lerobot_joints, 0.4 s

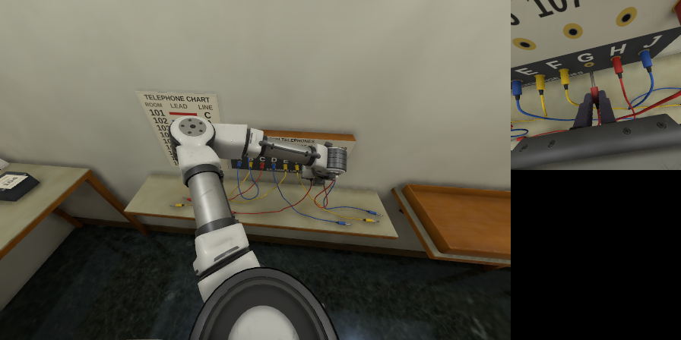R joints -36 105 99 123 -66 -74 -94, 727 -167 182, 52 0 -86, 1 -100 0, 13. Torso joints 655. Base. Camera 250 8 688, 70 7 -71, 10 -99 0
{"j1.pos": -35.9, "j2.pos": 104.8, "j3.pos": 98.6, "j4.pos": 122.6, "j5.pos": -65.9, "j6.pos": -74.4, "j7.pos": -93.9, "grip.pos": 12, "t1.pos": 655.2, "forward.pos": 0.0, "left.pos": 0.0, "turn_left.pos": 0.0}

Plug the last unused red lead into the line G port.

{"j1.pos": -36.0, "j2.pos": 104.5, "j3.pos": 98.4, "j4.pos": 120.8, "j5.pos": -67.3, "j6.pos": -73.8, "j7.pos": -91.7, "grip.pos": 0, "t1.pos": 655.2, "forward.pos": 0.2, "left.pos": 0.0, "turn_left.pos": 0.0}
